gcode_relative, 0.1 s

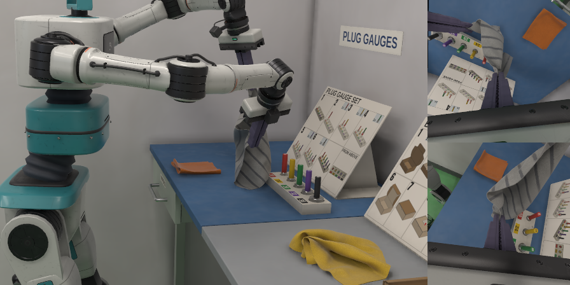R 541 31 978, -13 58 -81, 90 40 14, 2. L 539 159 1118, 27 18 -95, -73 68 -8, 2. Base. Camera 350 -1567 1350, 5 97 -23, 100 -4 3

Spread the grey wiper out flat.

T1 G91 G1 X8.4 Y-8.5 Z11.7 A-2.2 B-2.4 C0.4 S0.0
T2 G91 G1 X4.6 Y2.0 Z-1.4 A-1.5 B-0.8 C5.3 S0.4
